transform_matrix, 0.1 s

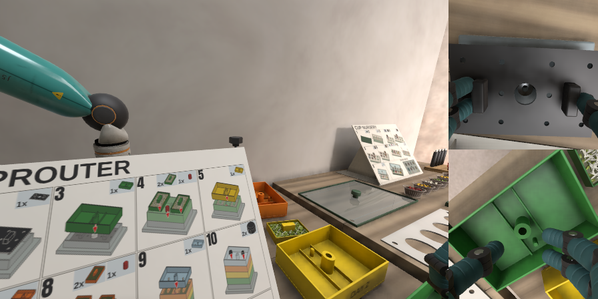R 351 -308 92, 1 0 -100, 14 99 0, 37, tips 0 -28 146, 12 26 147, -12 26 147. L 512 259 93, 12 7 -99, 50 -87 0, 98, tips 0 60 146, 12 -55 147, -12 -55 147. Base. Camera 201 4 314, 98 5 -20, 5 -100 0
right matrix: -0.990 0.139 0.009 0.351 0.139 0.990 0.001 -0.308 -0.009 0.002 -1.000 0.092; gripper: 0.037; thumb: 0.000 -0.028 0.146; index: 0.012 0.026 0.147; middle: -0.012 0.026 0.147
left matrix: 0.858 0.499 0.121 0.512 0.494 -0.867 0.068 0.259 0.139 0.001 -0.990 0.093; gripper: 0.098; thumb: 0.000 0.060 0.146; index: 0.012 -0.055 0.147; middle: -0.012 -0.055 0.147
base: 0.000 0.000 0.000

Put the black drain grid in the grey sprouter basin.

right matrix: -0.990 0.139 0.009 0.351 0.139 0.990 0.001 -0.309 -0.009 0.002 -1.000 0.092; index: 0.012 0.027 0.147; middle: -0.012 0.027 0.147
left matrix: 0.860 0.494 0.126 0.509 0.490 -0.869 0.065 0.257 0.142 0.006 -0.990 0.083; gripper: 0.083; thumb: 0.000 0.037 0.147; index: 0.012 -0.037 0.147; middle: -0.012 -0.037 0.147
